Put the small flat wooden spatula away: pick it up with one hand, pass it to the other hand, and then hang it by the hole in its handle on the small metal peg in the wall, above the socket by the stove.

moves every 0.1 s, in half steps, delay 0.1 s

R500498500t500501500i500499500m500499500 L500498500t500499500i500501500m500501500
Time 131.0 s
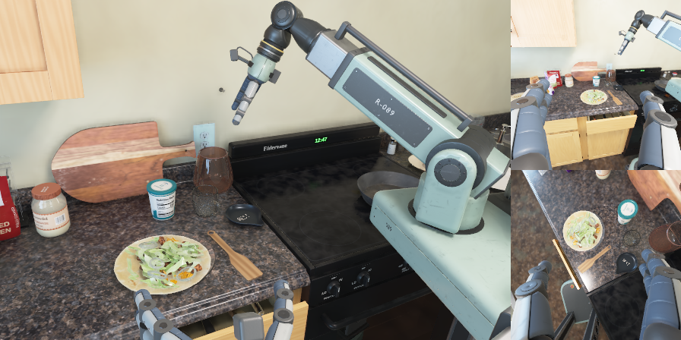C526 R493579491458590489501513599126t500425646i512574647m488574647e536535484 L491577331472507596596505528126t500575645i512426647m488426647e529573287

R497502500500502500500t500512500i500488500m500488500 L497500505498500499500t500488500i500512500m500512500
R494506501 L489502512497498498500i500512500m500512500
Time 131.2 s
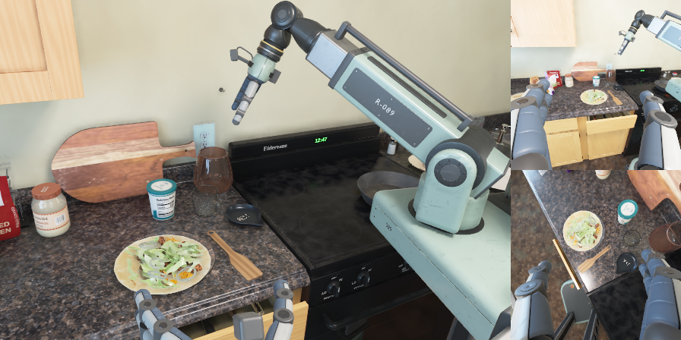C526 R493579491458590489501513599126t500425646i512573647m488573647e536535484 L491577331472507596596505528126t500575645i512426647m488426647e529573287

R488516504500508500500t500511499i500489499m500489499 L474508530492496494500t500489500i500511500m500511500
R480526508500512500500t500507499i500490499m500490499 L458516549484494491500t500493499i500511499m500511499
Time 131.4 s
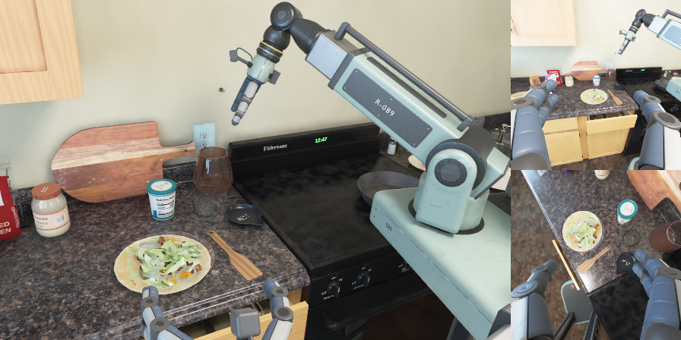C526 R492579491458590489502513599112t500434646i512564647m488564647e536535484 L491577332472508596596505528113t500566646i512436647m488436647e529573288

R472538512500518500500t500506500i500489500m500489500 L443526570478494487500t500494500i500511500m500511500
R468548514499520502500t500506500i500488500m500488500 L433536585472492485500t500494500i500511500m500511500
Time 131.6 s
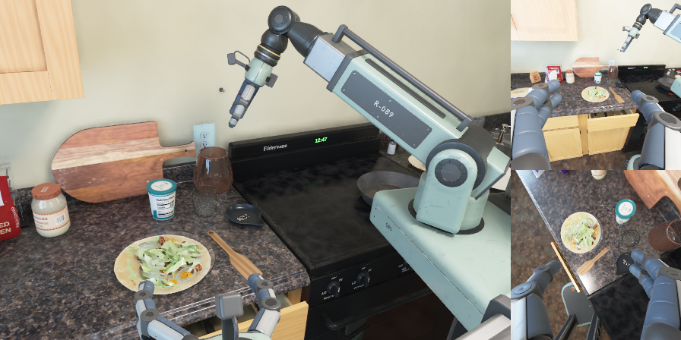C526 R490582492457590491506513599099t500440645i512557646m488557646e535537484 L486579337470514594595503530100t500560646i512443647m488443647e527572291

R465552515499524502500t500506500i500488500m500488500 L430544595468490483500t500494500i500505500m500505500
R466554513499524502500t500507500i500488500m500488500 L435552599467488481500t500493500i500505500m500505500
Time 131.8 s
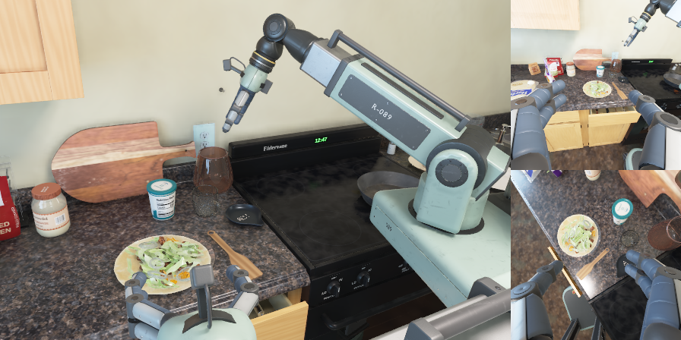C526 R487587494457590493512513598089t500444646i512550647m488550647e533540484 L480582345469523592595501532090t500557646i512449647m488449647e523570298

R469554512500524500500t500508500i500488500m500488500 L442558599465488480500t500492500i500505500m500505500
R470556511500524500500t500509500i500488500m500488500 L450564599465488480500t500499500i500501500m500501500
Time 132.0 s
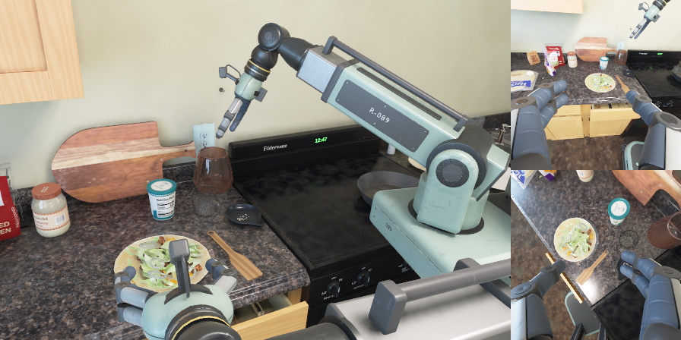C526 R485590495456590495518514597081t500446646i512544647m488544647e531544484 L476586351468532589594499534086t500554646i512450647m488450647e518568306

R471556509500524500500t500509500i500488500m500488500 L457570599465488480500t500494500i500508500m500508500
R473558510502524501500t500509500i500488500m500488500 L467574599465488480500t500498500i500502500m500502500
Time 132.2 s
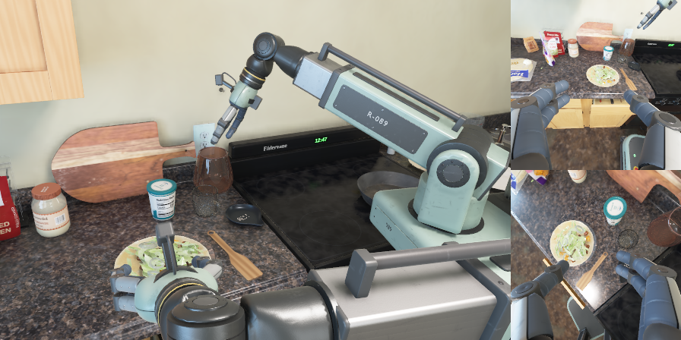C526 R482597496456590499527514595065t500453646i512536647m488536647e529548483 L470594362467546583592497538081t500551646i512453647m488453647e515568316

R475556507500524503500t500509500i500488500m500488500 L475580598465488480500t500496500
R478558507499524502500t500511500i500488500m500488500 L485582597463488479500t500495500i500504500m500504500
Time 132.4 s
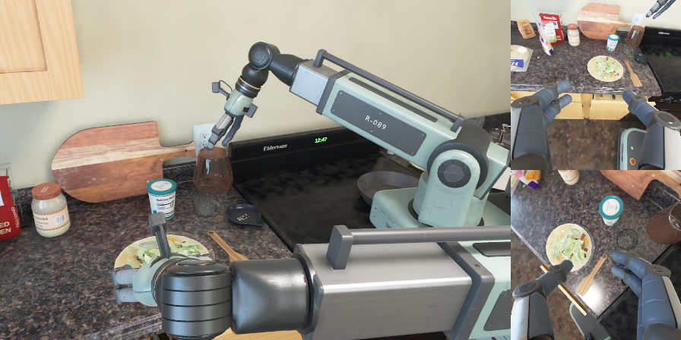C526 R480600497456590502532514594056t500457646i512531647m488531647e527552483 L468599369468553578591496541075t500548646i512456647m488456647e512568326

R479556505499524502500t500512500i500489500m500489500 L495584597463488479500t500485499i500511499m500511499
R481558506500524500500t500512500i500495500m500495500 L505586597462486478500t500499500i500499500m500499500
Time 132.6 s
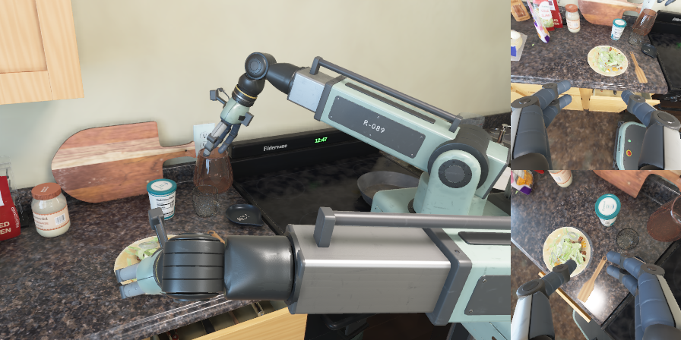C526 R477607498456589505540515590040t500465646i512522647m488522647e526556482 L466608379469566569589495545070t500545646i512458647m488458647e510569337

R483558503500524500500t500512500i500495500m500495500 L516586595462486478500
R486558502500524500500t500513500 L527584593462488478500t500507500
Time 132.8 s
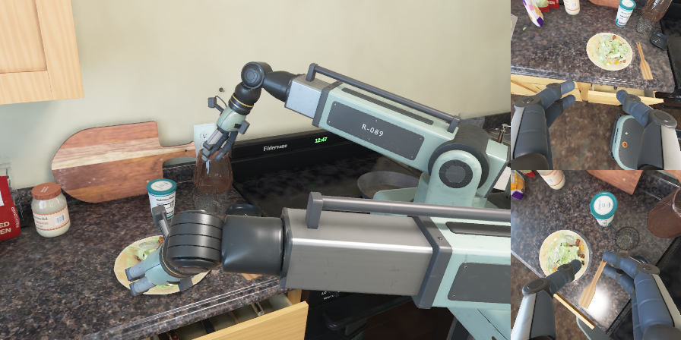C526 R476612499456590508547515587029t500472646i512518647m488518647e524560481 L467616388471575559587494549063t500541646i512460646m488460646e509571348

R489558502500526500500t500504499i500495499m500495499 L538578588462488478500
R490556500502524501500t500512495i500489496m500489496 L549576586462488478500
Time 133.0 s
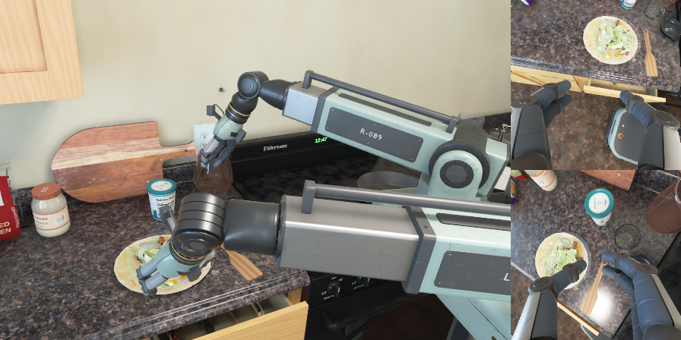C526 R474618499457590511553515584019t500479646i512516647m488516647e522565480 L469624396475583549584494553072t500545646i512456647m488456647e509573360

R492558497499524502500t500505499i500497499m500497499 L562570583462488478500
R493558495499524502500t500512497i500493498m500493498 L573564581462488478500
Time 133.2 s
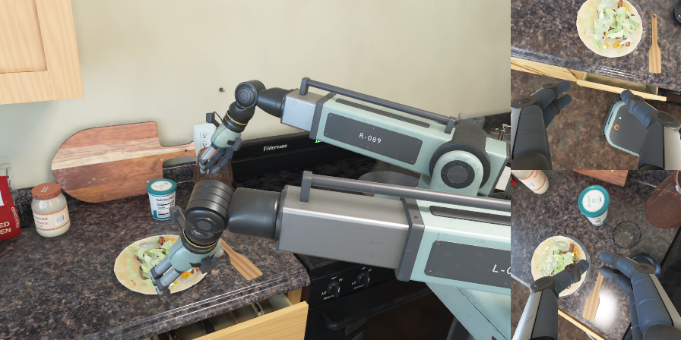C526 R473623499458589515559515579009t500484643i512511645m488511645e521569478 L474631403479590538582495557073t500546646i512456647m488456647e510576371

R497558498499524502500t500498501i500503501m500503501 L582556578462488478500
R498558496500524500500t500496502i500506502m500506502 L592548575462488478500
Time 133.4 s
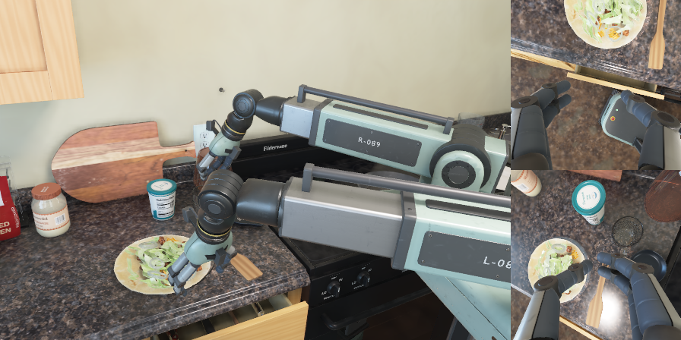C526 R473628499459589517565516575003t500489643i512509645m488509645e521573477 L480637410484595527580497560073t500546646i512456647m488456647e513578383

R501554496500522500500 L595538567465488480500
R502548494500520500500 L590528556468490483500
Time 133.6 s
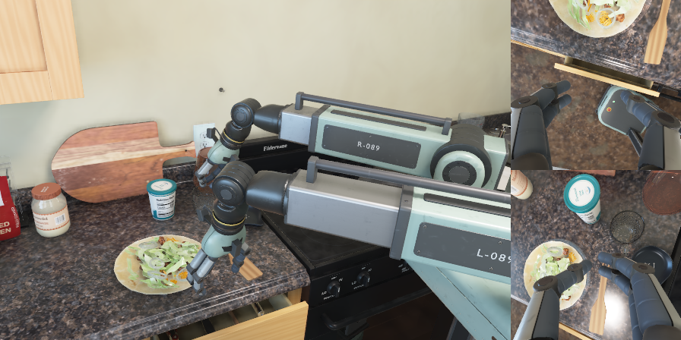C526 R473632499459589519569516571008t500486644i512511645m488511645e520577476 L486640415488598518578498563073t500546646i512456647m488456647e517580394

R502538494500516500500 L576518541474492484500
R502528494500512500500 L556510528482494487500
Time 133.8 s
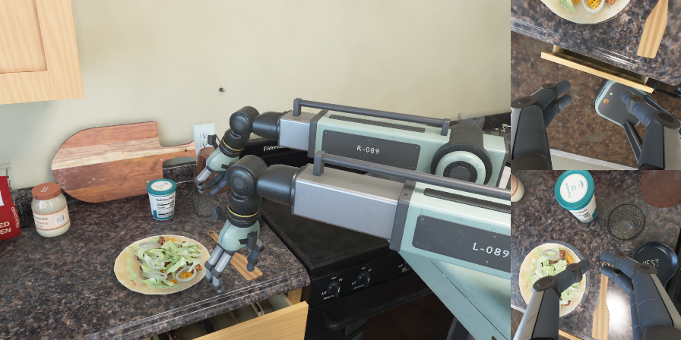C526 R473638499461589522574516566015t500483645i512515647m488515647e519581474 L496644421494600505575501566073t500546646i512456647m488456647e521581403

R501516496500508500500 L536504515489496492500
R501508498 L519500508
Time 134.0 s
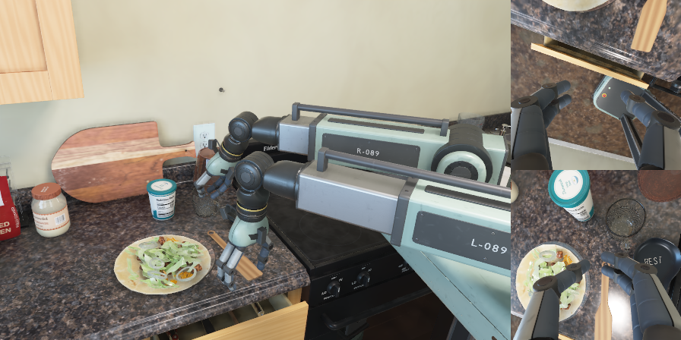C526 R473640498462589524576516563015t500483645i512516647m488516647e519583473 L501645423497600500574502567073t500546646i512456647m488456647e524582409

hold
L503498500
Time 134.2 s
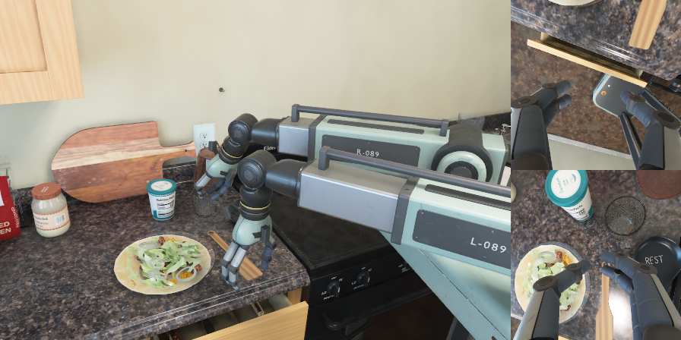C526 R473641498462589524577516562015t500483645i512516647m488516647e519584473 L503645424498600498574503568073t500546646i512456647m488456647e525582411

L501498498
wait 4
R500496497
L500496497
hold
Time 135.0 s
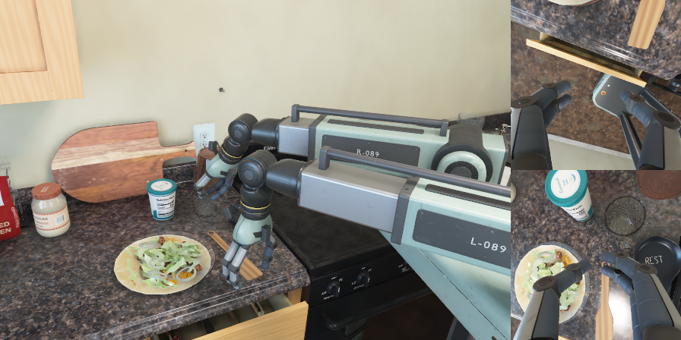C526 R473641498462589524577516562015t500483645i512516647m488516647e519584473 L503645424498600498574502568073t500546646i512456647m488456647e525582411

hold
hold
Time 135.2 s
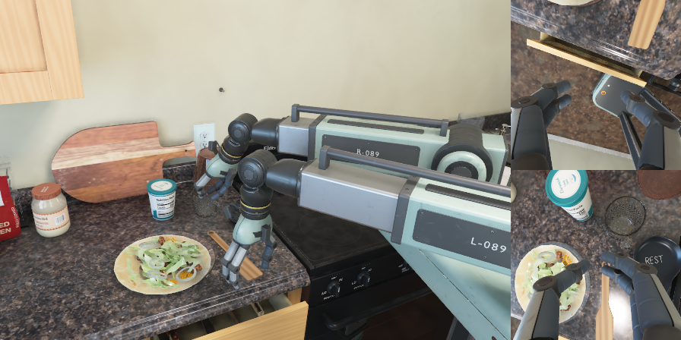C526 R473641498462589524577516562015t500483645i512516647m488516647e519584473 L503645424498600498574502568073t500546646i512456647m488456647e525582411

R501512498
R501528498
R501550498
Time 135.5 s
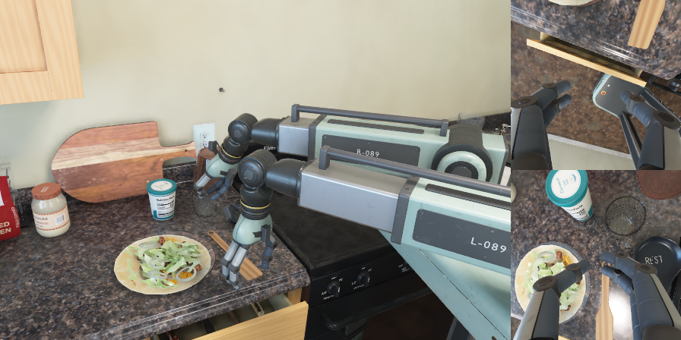C526 R473641498462589524577516562015t500483645i512516647m488516647e519585473 L503644424498600498574502568073t500546646i512456647m488456647e525582411

R501566498502502501500
R501576498
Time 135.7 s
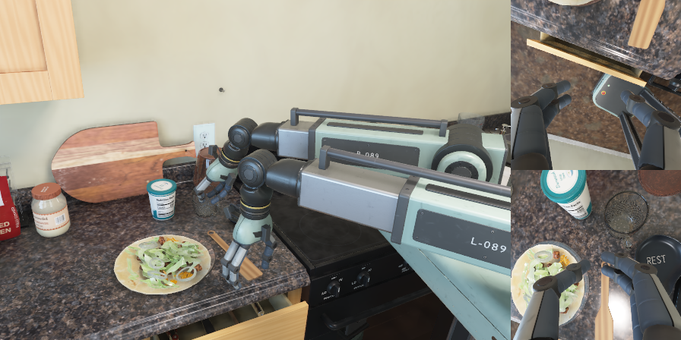C526 R473645498462589524577516562015t500483645i512516647m488516647e519588473 L503644424498600498574502568073t500546646i512456647m488456647e525582411

R501578498
R502568501
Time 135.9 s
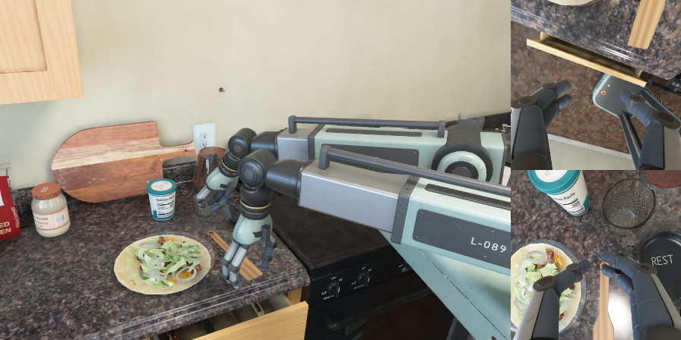C526 R473652498462589525577516562015t500483645i512516647m488516647e519593473 L503645424498600498574502568073t500546646i512456647m488456647e525582411

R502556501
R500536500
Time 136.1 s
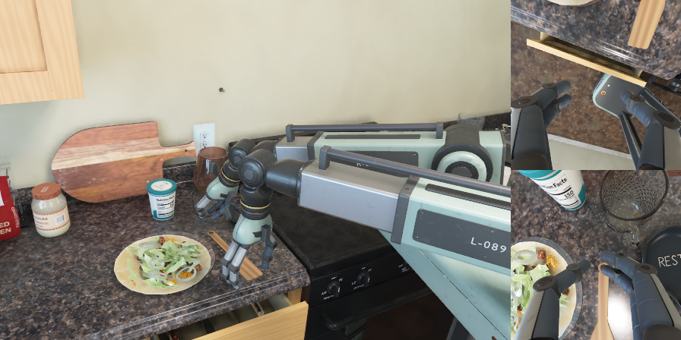C526 R473659498462589525577516562015t500483645i512516647m488516647e519598473 L503645424498600498574502568073t500546646i512456647m488456647e525582411

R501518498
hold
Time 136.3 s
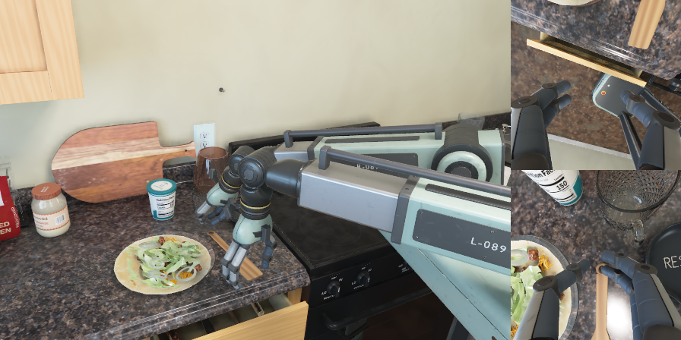C526 R473663499462589525577516561015t500483645i512516647m488516647e519602473 L503645424498600498574502568073t500546646i512456647m488456647e525582411

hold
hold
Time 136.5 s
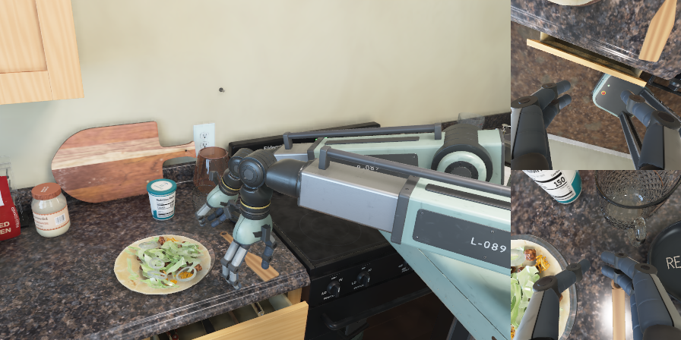C526 R473664499462589525577516562015t500483645i512516647m488516647e519602473 L503645424498600498574502568073t500546646i512456647m488456647e525582411

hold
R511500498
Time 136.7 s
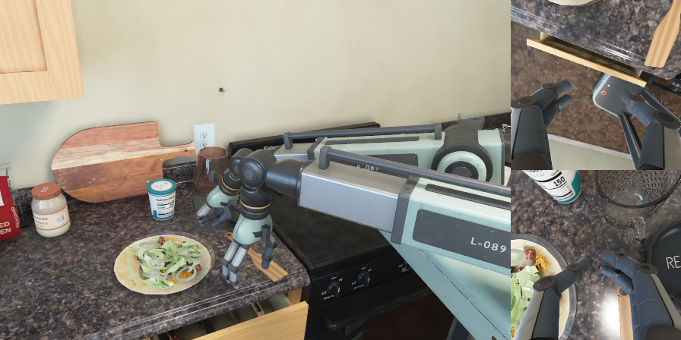C526 R473664499462589525577516562015t500483645i512516647m488516647e519602473 L503645424498600498574502568073t500546646i512456647m488456647e525582411

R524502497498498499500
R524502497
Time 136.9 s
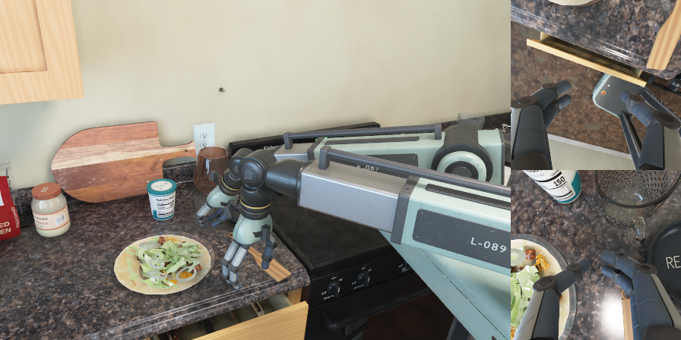C526 R474664499462589525577516562015t500483645i512516647m488516647e519602473 L503645424498600498574502568073t500546646i512456647m488456647e525582411

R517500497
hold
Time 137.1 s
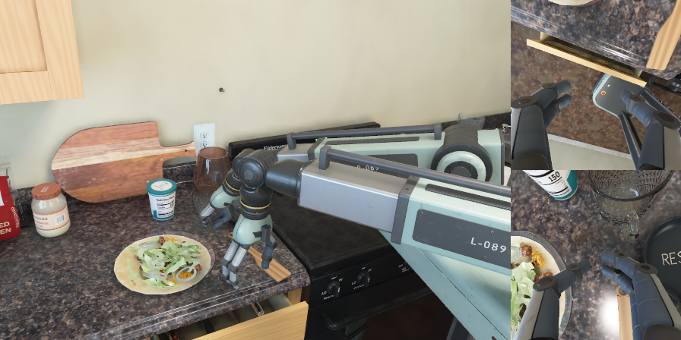C526 R476664498462589524577516562015t500483645i512516647m488516647e521603473 L503645424498600498574502568073t500546646i512456647m488456647e525582411

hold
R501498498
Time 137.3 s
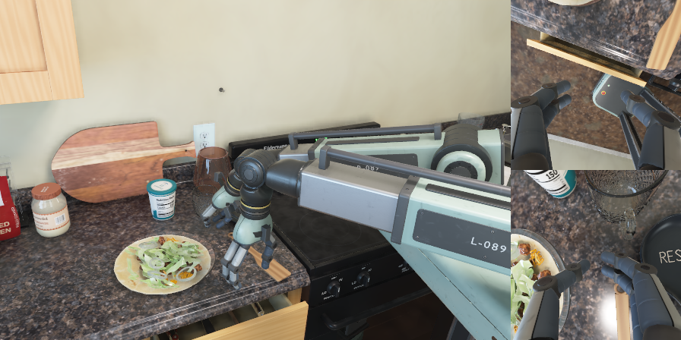C526 R477664498462589524577516562015t500483645i512516647m488516647e522603473 L503645424498600498574502568073t500546646i512456647m488456647e525582411

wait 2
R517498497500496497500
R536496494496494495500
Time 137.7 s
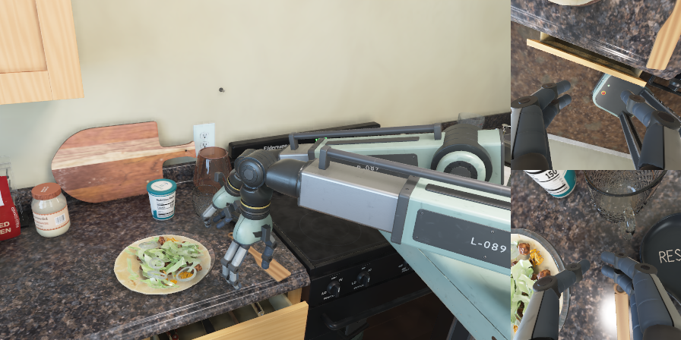C526 R477664498462589524577516562015t500483645i512516647m488516647e522603473 L503645424498600498574502568073t500546646i512456647m488456647e525582411

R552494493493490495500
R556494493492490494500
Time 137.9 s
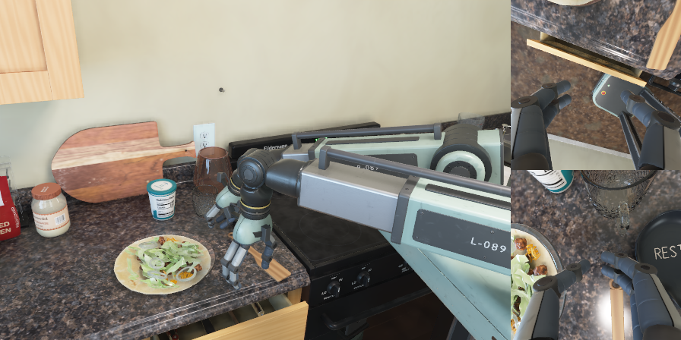C526 R481664498463590522576515564015t500483645i512516647m488516647e524602473 L503645424498600498574502568073t500546646i512456647m488456647e525582411

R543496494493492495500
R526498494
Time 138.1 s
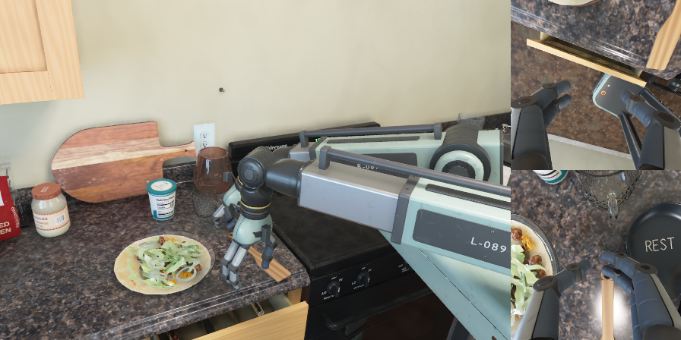C526 R485664497463591519574516565015t500483645i512516647m488516647e528601474 L503645424498600498574502568073t500546646i512456647m488456647e525582411

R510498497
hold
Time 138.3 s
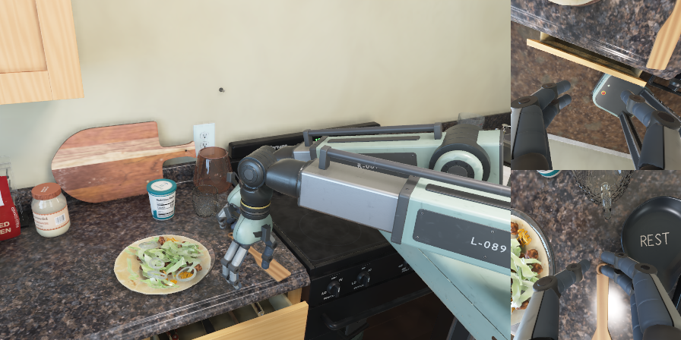C526 R488664497464592517573516566015t500483645i512516647m488516647e530601474 L503645424498600498574502568073t500546646i512456647m488456647e525582411

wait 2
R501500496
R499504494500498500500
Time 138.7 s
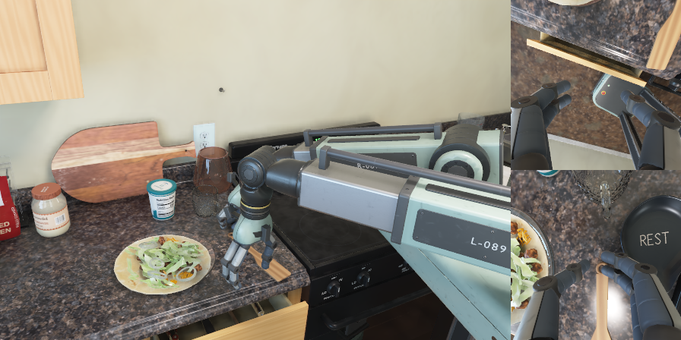C526 R488664497464592517573516566015t500483645i512516647m488516647e531601474 L503645424498600498574502568073t500546646i512456647m488456647e525582411

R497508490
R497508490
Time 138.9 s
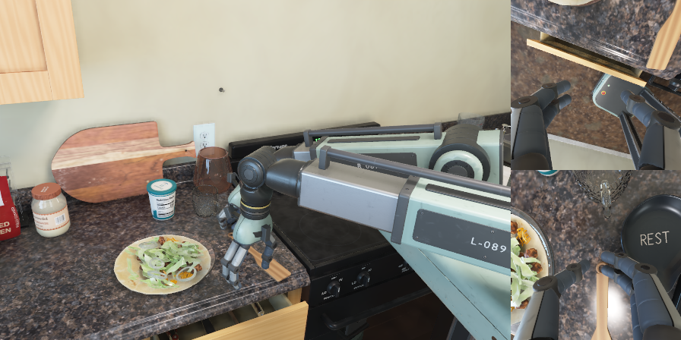C526 R488664497464592517573516566015t500483645i512516647m488516647e531601474 L503645424498600498574502568073t500546646i512456647m488456647e525582411

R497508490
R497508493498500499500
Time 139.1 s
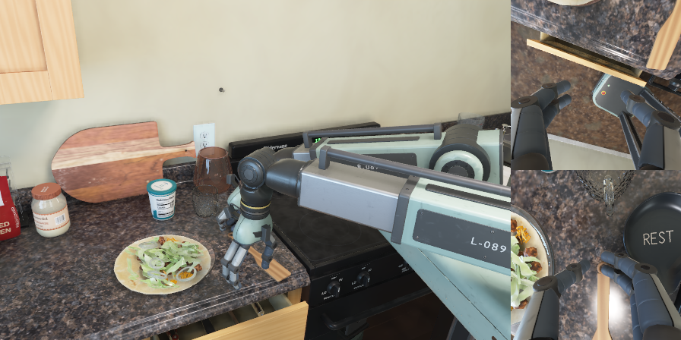C526 R487665496464592517573516567015t500483645i512516647m488516647e530602474 L503645424498600498574502568073t500546646i512456647m488456647e525582411

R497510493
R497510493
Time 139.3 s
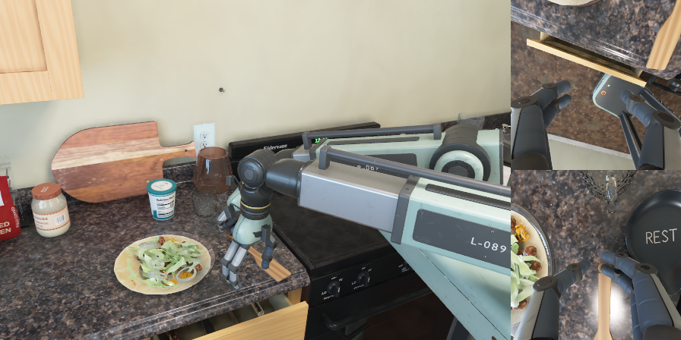C526 R487666495464592517573516567015t500483645i512516647m488516647e530602473 L503645424498600498574502568073t500546646i512456647m488456647e525582411

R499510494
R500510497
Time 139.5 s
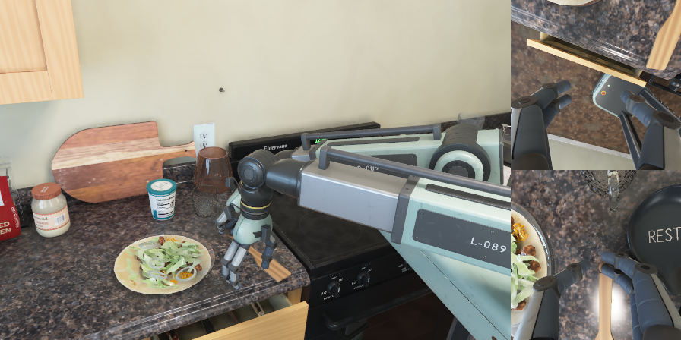C526 R487667495465592516573516567015t500483645i512516647m488516647e530603473 L503645424498600498574502568073t500546646i512456647m488456647e525582411

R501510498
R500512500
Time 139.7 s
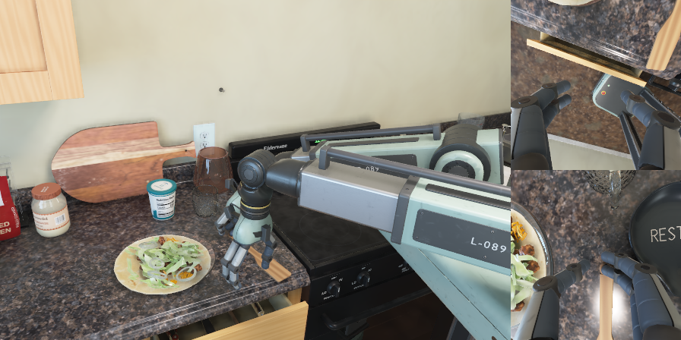C526 R487668495465592516573516567015t500483645i512516647m488515647e529604473 L503645424498600498574502568073t500546646i512456647m488456647e525582411

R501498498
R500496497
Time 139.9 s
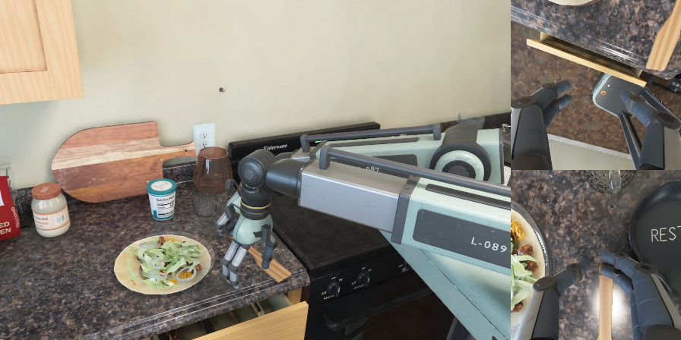C526 R487668495465592516573516567014t500483645i512516647m488514645e529604473 L503644424498600498574502568073t500546646i512456647m488456647e525582411

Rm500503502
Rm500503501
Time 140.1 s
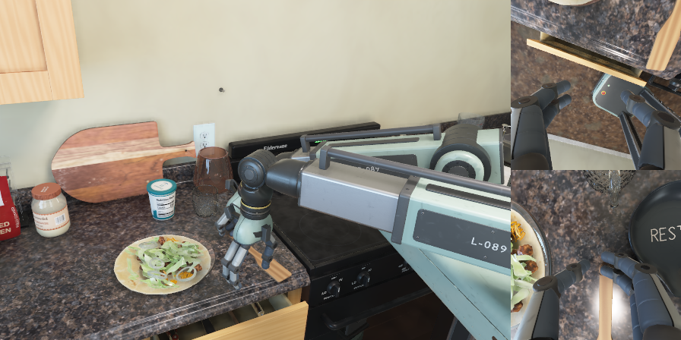C526 R487668495465592516573516567014t500483645i512516647m488514646e529604473 L503645424498600498574502568073t500546646i512456647m488456647e525582411

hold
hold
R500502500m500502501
